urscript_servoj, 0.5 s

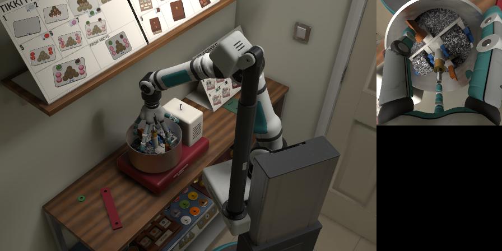R joints -42 13 110 0 57 13, 414 324 1066, 0 0 -100, 87 49 0, 143, tips 0 -82 149, 106 -35 135, 46 63 151, -46 63 150, -106 -35 135. Torso joints 701. Base. Camera -832 675 2286, 68 -28 -68, -37 -93 0
servoj([-0.7384, 0.2232, 1.9171, 0.0023, 0.9980, 0.2281])
rq_move(24)
set_thumb([0.000, -0.082, 0.149])
set_index([0.106, -0.035, 0.135])
set_middle([0.046, 0.063, 0.151])
set_ring([-0.046, 0.063, 0.150])
set_little([-0.106, -0.035, 0.135])
set_torso([0.701])
set_base([0.000, 0.000, 0.0000])

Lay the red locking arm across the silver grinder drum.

servoj([-0.7377, 0.2102, 1.9040, 0.0023, 1.0240, 0.2275])
rq_move(9)
set_thumb([0.000, -0.080, 0.146])
set_index([0.113, -0.036, 0.129])
set_middle([0.050, 0.069, 0.147])
set_ring([-0.050, 0.068, 0.147])
set_little([-0.113, -0.037, 0.129])
set_base([0.000, 0.000, -0.0001])
